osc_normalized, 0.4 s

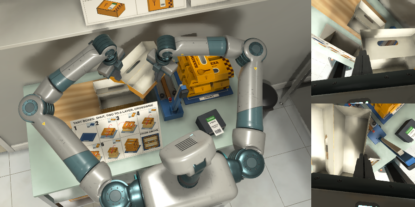R 571 -46 386, 9 6 -99, -78 -61 -11, 1. L 599 130 420, 9 -14 -99, 70 -70 16, 0. Base. Camera -165 203 1578, 45 -15 -88, -26 -97 3

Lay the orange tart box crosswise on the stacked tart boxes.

[-0.003, -0.001, -0.002, 0.000, 0.000, 0.000, 1.00, -0.003, 0.001, 0.000, 0.002, 0.002, 0.002, 0.62, 0.000, 0.000, 0.000]
